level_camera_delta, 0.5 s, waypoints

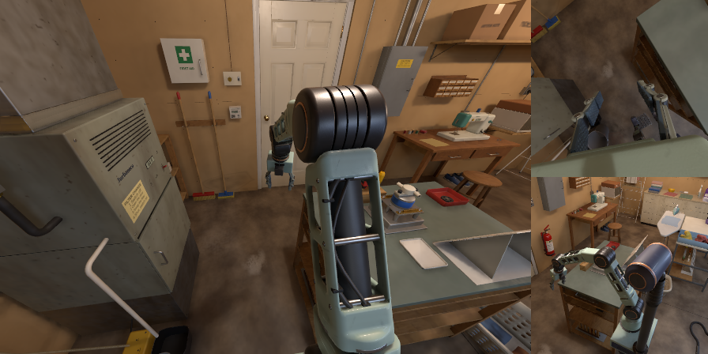R 64 475 632, 5 95 30, 98 0 -17, 78. Base. Camera 741, 0 56 83, 100 0 0

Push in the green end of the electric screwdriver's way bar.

R500500500500500500500 B603574356
